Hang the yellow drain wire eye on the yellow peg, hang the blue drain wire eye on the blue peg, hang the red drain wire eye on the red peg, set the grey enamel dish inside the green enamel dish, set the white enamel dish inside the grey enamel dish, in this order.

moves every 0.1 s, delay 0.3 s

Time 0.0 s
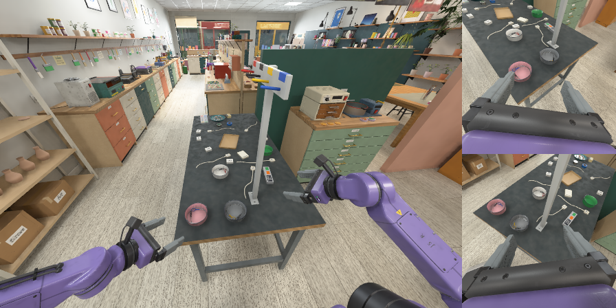C536 R557604350454563563564474572094e624607254 L451630320548553570579509440094e373561228

hold
B500500504
B500500514
B500500529
R498500500 L499500499 B500500543
L498500499 B500500554
B500500563
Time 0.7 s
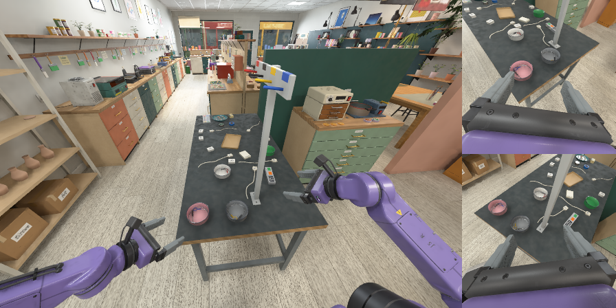C536 R557604350454562563564474572094e624607252 L451630320548553570579509440094e373561230

R499499500 B500500571
B500500575
B500500576
R499500500 L499500500 B500500574
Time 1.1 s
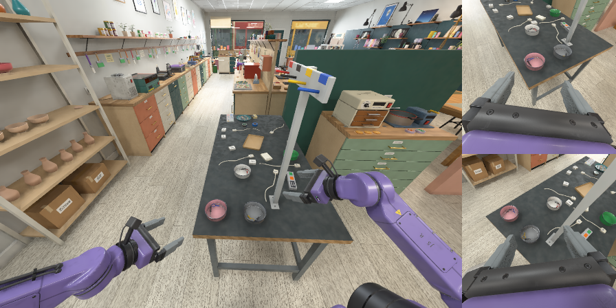C536 R556604350454563563564474572094e625607251 L450630320548553570579509440094e374561232

B500500570
R500500500 B500500562
B500500552
L501500500 B500500540
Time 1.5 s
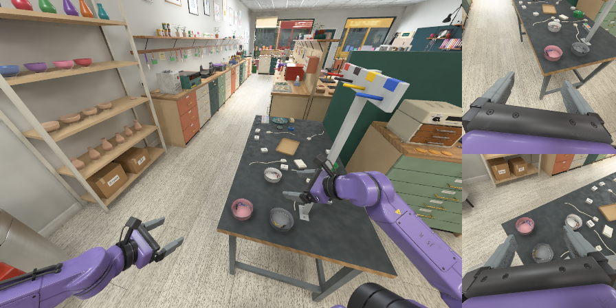C536 R556604350454563563564474572094e625607251 L450630320548553570579509440094e374561232

R502500499 B500500527
L502500500 B500500513
R502500499 B503500505
B511500505
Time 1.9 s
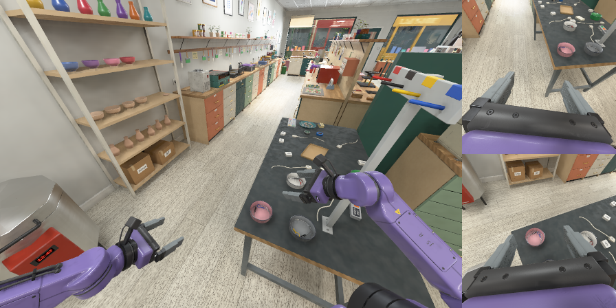C536 R556603350454563563564474572094e625607253 L450630320548553570579509440094e374561229

B520500511
B529500516
L498502504 B537501521
B545501526
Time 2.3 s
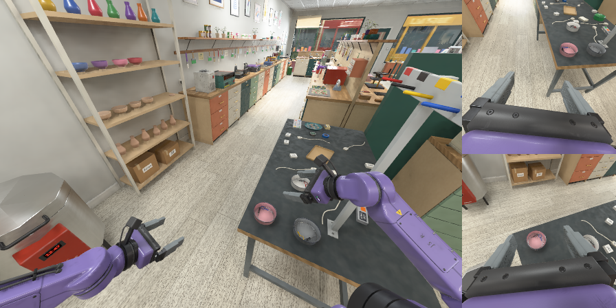C536 R556603350454562563564474572094e624607253 L450630321548552571579509440094e373561229

L499500501 B552501530
B558502532
R499501502 B563502536
B567502538
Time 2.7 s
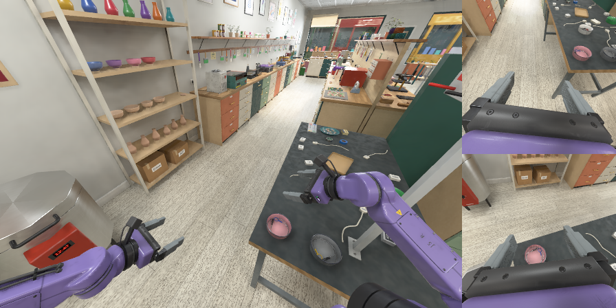C536 R557603350454562563564474572094e625607250 L451630321548553571579509440094e374561228

B570503539
B571503541
B572503540
B571503539
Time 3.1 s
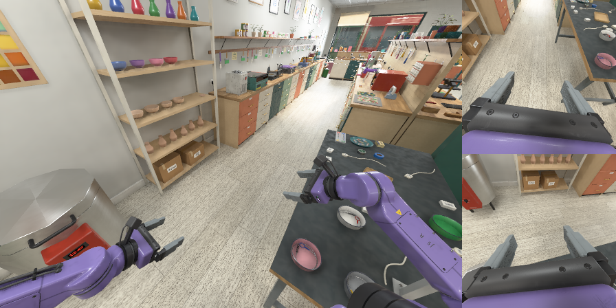C536 R557604350454562563564474572094e626607248 L450630320548553570579509440094e375561227

B569503538
B565502536
B561502534
B556502532
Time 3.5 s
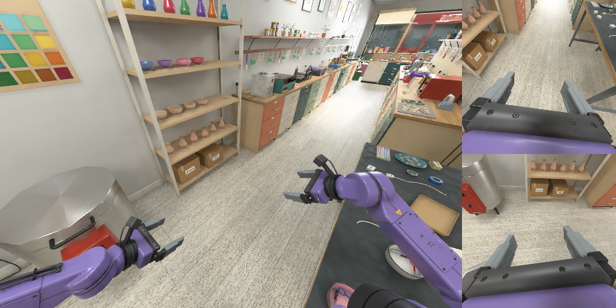C536 R557604350454563563564474572094e626607248 L450630320548553570579509440094e375561227

B550502528
B543501523
B535501518
B526501514
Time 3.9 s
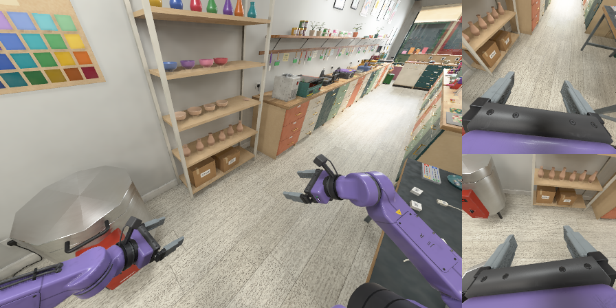C536 R557604350454563563564474572094e626607249 L451630320548553570579508440094e374561227

B517500509
B508500503
B503500499
B505500494
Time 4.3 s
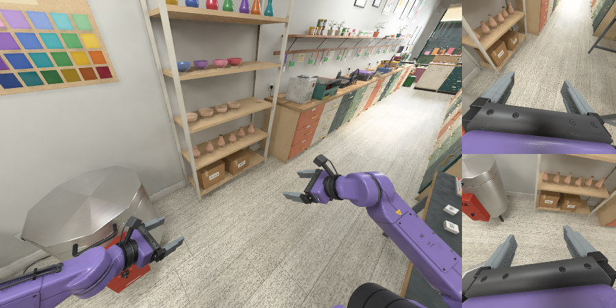C536 R557604350454563563564474572094e625607252 L451630320548553570579508440094e374561227

R501499499 L501500499 B511500486
B517500478
L500502504 B522500470
R500501502 B526499463
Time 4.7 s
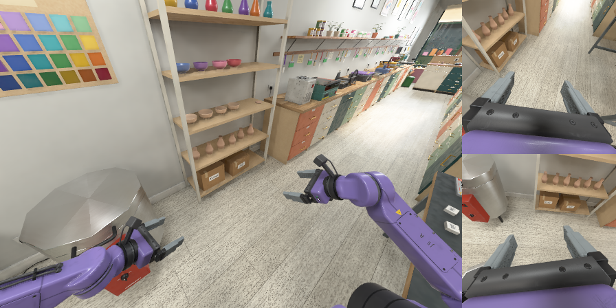C536 R557603350454562563564474572094e624607255 L450630321548552571579509440094e373561228

B531499456
R502500499 B536499451
B541498445
B544498438
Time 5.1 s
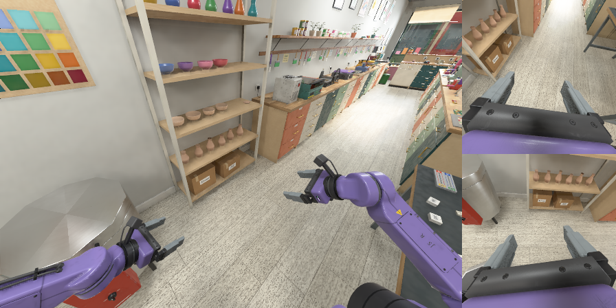C536 R557603350454563563564474572094e625607254 L451630320548553570579509440094e374561225

B548497434
L501500501 B552497430
R502500500 B555496425
B557496422
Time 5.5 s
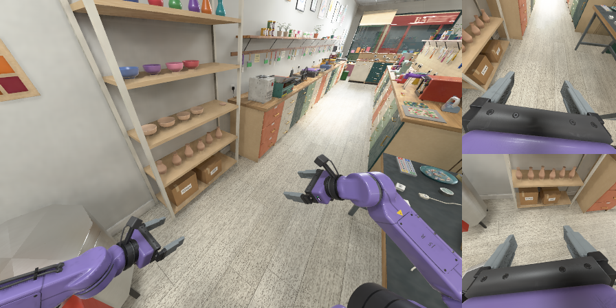C536 R557603350454563563564474572094e625608253 L451630320548553570579509440094e374561223

L501500501 B559495419
R501501501 B562495418
B563495416
B564495415
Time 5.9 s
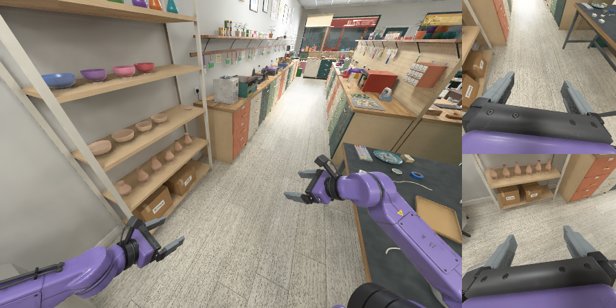C536 R557603350454563563564474572094e625608254 L451630321548553570579509440094e375561222

B565494413
B565494414
B565494415
B564494417
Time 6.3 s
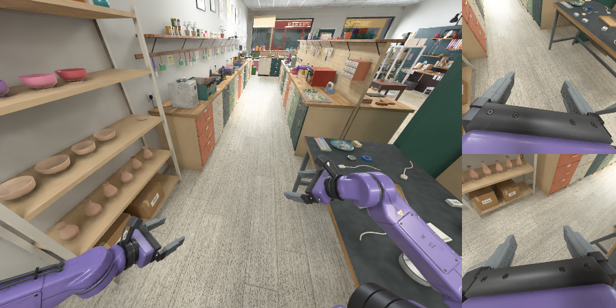C536 R557604350454563563564474572094e625608254 L451630321548553570579508440094e375561221

L501500500 B563494418
B561495421
B560495423
B557495425
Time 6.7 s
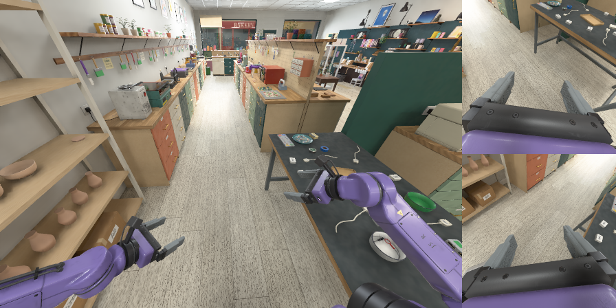C536 R557604350454563563564474572094e625608254 L451630320548553570579508440094e375561222

B555495428
B551496434
B548496439
B544497443
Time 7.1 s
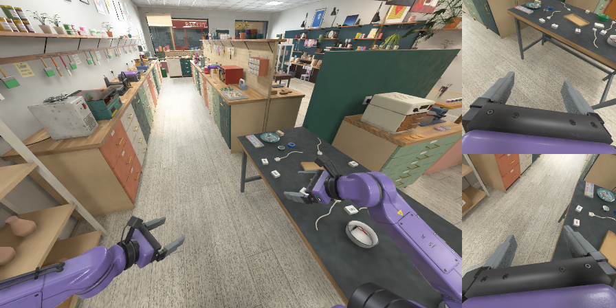C536 R557604350454563563564474572094e625608253 L451630320548553570579508440094e375561222

B540497448
R500499499 L500499499 B536497454
R500499499 B532498460
B527498469
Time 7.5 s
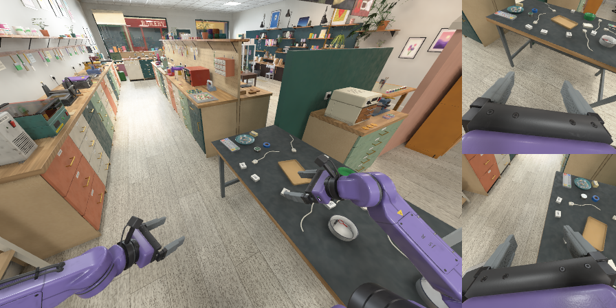C536 R557604350454563563564474572094e625608253 L451630320548553570579508440094e374561224

B521499476
L499500498 B516499482
R499499498 B511499487
B506499492
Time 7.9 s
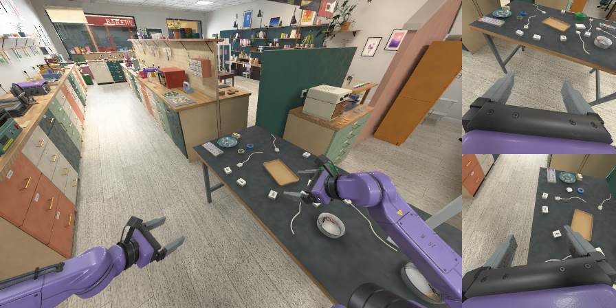C536 R557604350454563563564474572094e624607253 L451630320548553570579508440094e374561226

B502499493
B500499483
B500499466
R502500500 B500499449
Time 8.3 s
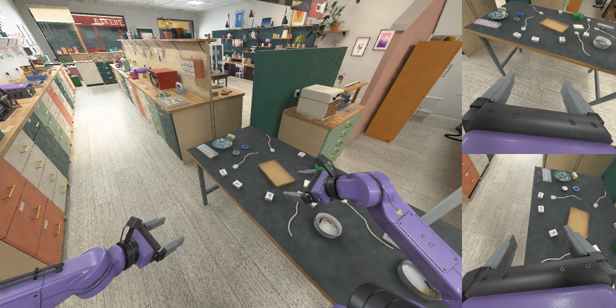C536 R557604350454563563564474572094e624607253 L451630320548553570579509440094e373561228

L502500501 B500499438
L502500501 B500499432
R501500499 B499499432
B499499437
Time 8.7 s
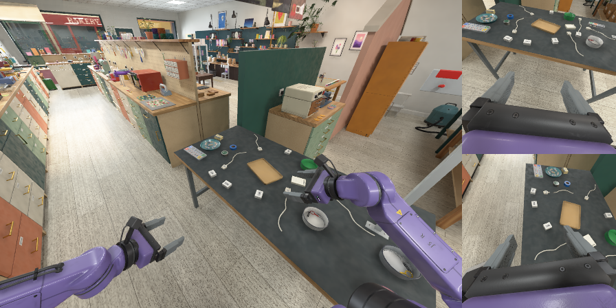C536 R557603350454563563564474572094e624607256 L451630320548553570579509440094e373561226

B499499446
B500499460
R499500501 L499500500 B499499479
R498500501
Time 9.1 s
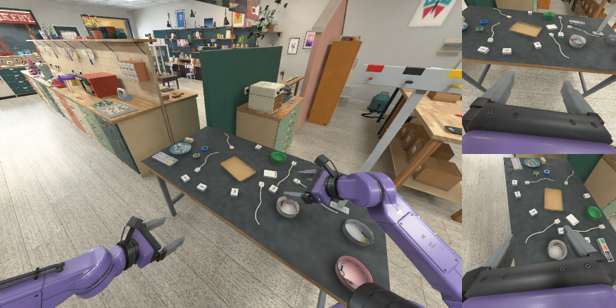C536 R557604350454562563564474572094e623608256 L451630321548553570579509440094e373561226

R497499500 L498500499
R498499499
hold
hold
